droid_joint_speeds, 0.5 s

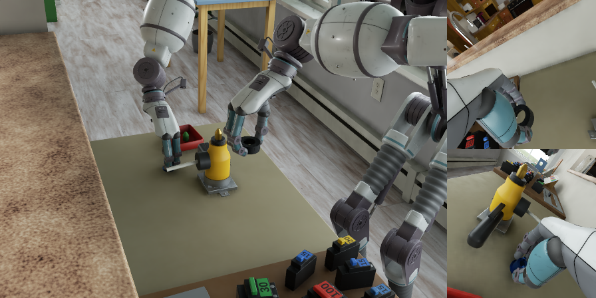R joints -32 129 15 97 5 28 69, 661 -363 28, 2 5 -100, 35 94 6, 20, tips 22 37 154, 34 76 155, 9 77 155. L joints 134 27 -107 120 59 -81 103, 655 -43 232, 0 1 -100, -100 -7 0, 42, tips 21 -24 153, 30 -87 154, 6 -86 155. Torso joints 405. Base. Camera 1365 725 813, -55 -67 -50, -78 63 3

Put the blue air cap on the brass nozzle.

[0.13, 0.01, -0.07, 0.05, -0.01, 0.02, 0.05, 0.98, 0.002, 0.021, -0.005, -0.001, -0.012, -0.001, -0.002, -0.009, -0.003, 0.00, 0.00, 0.00, 0.00, 0.00, 0.00, 0.00, 0.78, 0.000, 0.000, 0.000, 0.000, 0.000, 0.000, 0.000, 0.000, 0.000, 0.000, 0.000, 0.000, 0.000]
